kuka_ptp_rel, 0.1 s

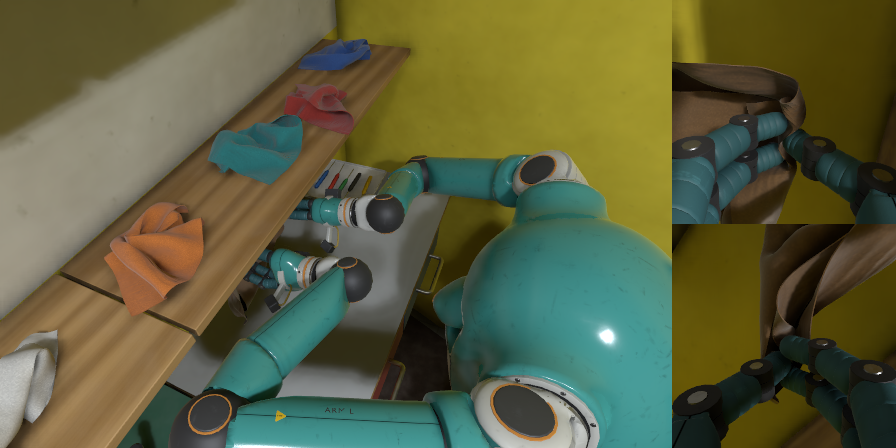R joints 69 39 -48 132 -2 -102 23, 543 -81 1068, 96 1 -26, 18 70 69, 0, tips 0 -4 146, 12 6 147, -12 4 146. L joints 105 53 -86 132 -164 98 106, 544 80 1072, 97 0 -25, 25 1 97, 0, tips 0 8 144, 12 -6 146, -12 -6 146. Torso joints 450. Base. Camera 141 428 1659, 34 -61 -71, -91 -42 -7

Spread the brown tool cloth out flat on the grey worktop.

R: PTP_REL {A1 -0.81, A2 -0.25, A3 -1.12, A4 3.79, A5 -1.39, A6 -3.52, A7 0.27}
L: PTP_REL {A1 0.70, A2 -0.55, A3 -1.37, A4 3.65, A5 0.20, A6 3.76, A7 2.22}
